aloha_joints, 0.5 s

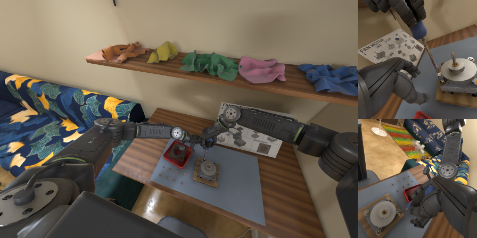R joints 85 22 -104 81 120 -60 -59, 474 -2 247, -9 -12 -99, -32 94 -8, 18, tips 13 23 104, 20 51 106, 5 57 105, -9 36 47, -18 35 43. L joints 60 35 -95 81 110 -19 -33, 517 36 127, -8 -32 -94, -58 78 -22, 49, tips 13 -8 104, 20 -70 106, 5 -70 105, -8 -34 55, -18 -33 50. Torso joints 842. Base. Camera 132 27 754, 66 23 -71, 33 -94 0
[1.045, 0.612, -1.662, 1.409, 1.916, -0.331, -0.574, 0.61, 0.013, -0.008, 0.104, 0.020, -0.070, 0.106, 0.005, -0.070, 0.105, -0.008, -0.034, 0.055, -0.018, -0.033, 0.050, 1.487, 0.377, -1.808, 1.412, 2.098, -1.047, -1.032, 0.23, 0.013, 0.023, 0.104, 0.020, 0.051, 0.106, 0.005, 0.057, 0.105, -0.009, 0.036, 0.047, -0.018, 0.035, 0.043, 0.842, 0.000, 0.000, 0.000]

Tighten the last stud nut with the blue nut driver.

[1.052, 0.615, -1.667, 1.418, 1.912, -0.329, -0.563, 0.61, 0.013, -0.009, 0.105, 0.020, -0.070, 0.106, 0.005, -0.070, 0.105, -0.008, -0.034, 0.055, -0.018, -0.033, 0.050, 1.451, 0.223, -1.764, 1.180, 2.141, -1.392, -1.522, 0.04, 0.013, 0.033, 0.101, 0.020, 0.048, 0.104, 0.005, 0.047, 0.101, -0.008, 0.036, 0.047, -0.018, 0.035, 0.043, 0.840, 0.000, 0.000, 0.000]
